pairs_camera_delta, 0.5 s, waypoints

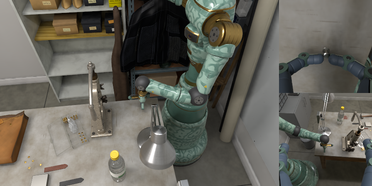R -39 -469 756, 17 97 -17, -97 13 -18, 83, tips 0 -50 96, 0 49 97. L 12 68 1025, -1 65 76, -11 -76 65, 4, tips 0 8 84, 0 -7 84. Camera 832, 1 -65 -76

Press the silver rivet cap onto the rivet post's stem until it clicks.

R: position x=+0 y=+0 z=+0 rotation rx=-0.1 ry=-0.1 rz=+0.1 | L: position x=+0 y=+3 z=+3 rotation rx=-0.2 ry=-0.3 rz=+0.2 grip=-3 thumb thumb_x=+0 thumb_y=-1 thumb_z=-1 index index_x=+0 index_y=+2 index_z=-1
